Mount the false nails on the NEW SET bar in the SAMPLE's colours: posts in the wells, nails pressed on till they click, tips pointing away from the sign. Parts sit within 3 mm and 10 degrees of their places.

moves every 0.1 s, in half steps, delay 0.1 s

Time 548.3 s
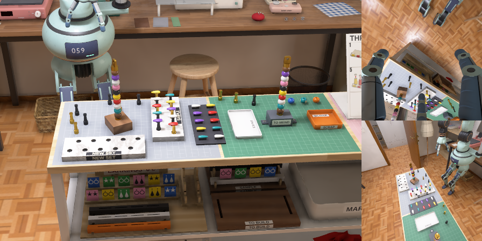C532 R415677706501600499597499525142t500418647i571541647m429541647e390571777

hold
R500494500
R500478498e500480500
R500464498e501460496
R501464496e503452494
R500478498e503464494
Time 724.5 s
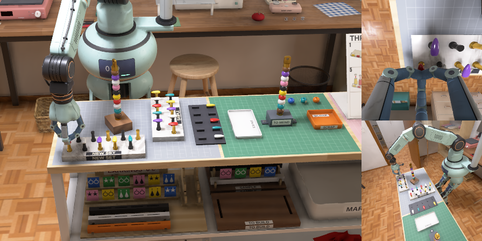C532 R415721573500600500591500458000t500494631i505503632m494503631e425617649

R510474500500502500500t500481502i516510501m484510501
R532478497500508500500
R556484495500514500500t500491501
R582490494500518502500
R598496494500522502500
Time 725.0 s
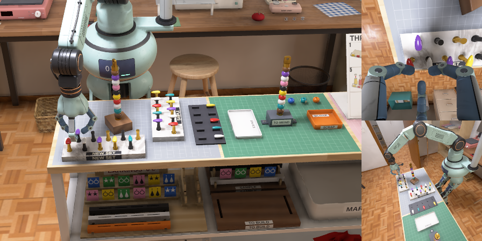C532 R427716573500600500586500450033t500476632i521512633m479512632e431614650

R606498496500528500500i501500500
R604500504500530500500
R602500518500530500500
R597500532500532498500
R591500544500534498500
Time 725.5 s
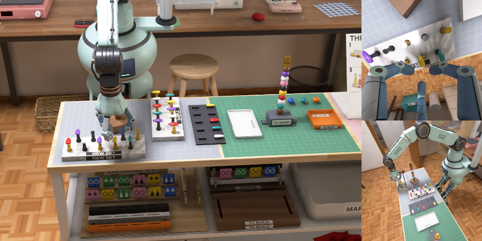C532 R455715576500600500569500427034t500475632i521512633m478512632e445612652

R589500554500534500500
R583500562500534500500
R579500568500536500500
R573498572500536500500
R571498573500536498500
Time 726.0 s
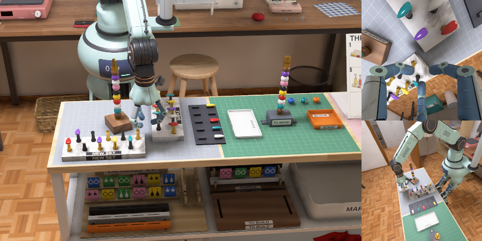C532 R478715594499600500540500409034t500475632i521512633m478513632e456602660

R569500573500538498500
R568500575500538500500
R570500575502536500500
R570500575502534500500
R571500573500534500500
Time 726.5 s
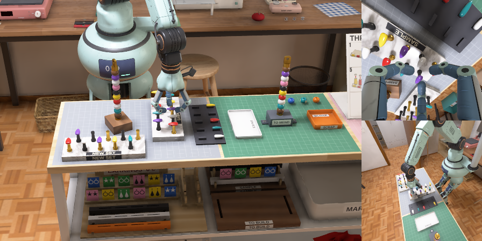C532 R498715615499600500507500400034t500475632i521512633m478513632e466594670

R572500576500536498500
R570500575500534498500
R570502575502530500500
R572506576502528500500
R571512573500528500500
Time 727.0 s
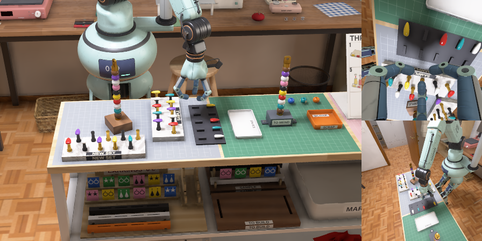C532 R518716636500600500476500403034t500475632i521512633m478513632e476591679

R557526561500524500500
R543538547500518498500
R527546529500514498500
R514546514500510498500
R504536504
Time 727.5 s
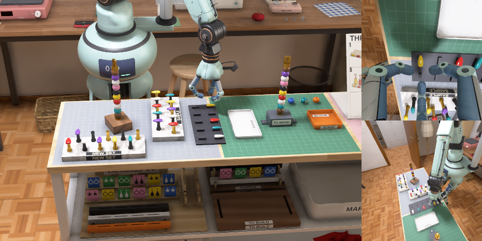C532 R528726647500600500460500408034t500475632i521512633m478513632e485596680

R500524500
R500516500500500500500
R500512500
hold
hold
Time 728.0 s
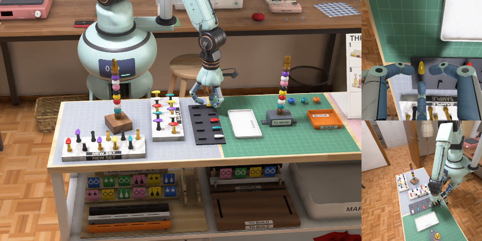C532 R528730647500600500460500408034t500475632i521512633m478513632e486599679

hold
R500510500500502500500t500505500i495497500m504498500
R500518500502504500500
R498514500m504498500
R498508500500502500500t500503500i495497500m504497500
Rt500503500i495497500m504497500
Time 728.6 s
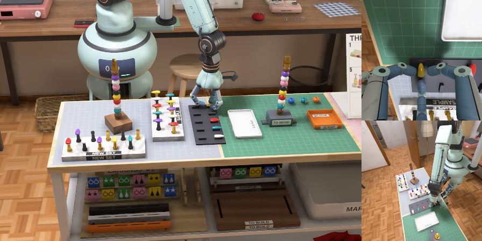C532 R528733647500600501458501409024t500480632i517510633m482511632e487601678

Rt500503500i495497500m504497500
Rt500504500i495497499m504498500
Rt500504500i495497500m504498500
Rt500499500i498499500m504498500
R500498500i500500499m502499500
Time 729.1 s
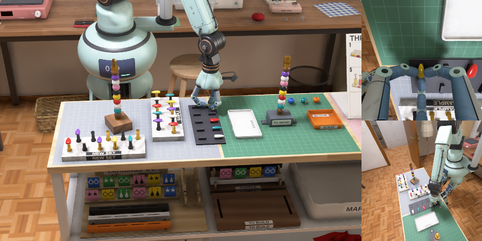C532 R528733647500600500458500409012t500484633i511507633m487507633e487601678

R500494500t500502499i497498497m503499498
R500490500t500505498i495497496m504498496
R500488500t500504498m503498497
R500490500t500504498m503498498
hold
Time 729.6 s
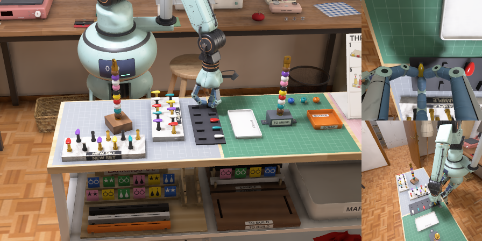C532 R528731647500600500458500409011t500484633i510506632m489506632e486599679

hold
hold
R500480500500496500500
R498460498500490500500
R488446488500482500500t500503498i497497498m503499498
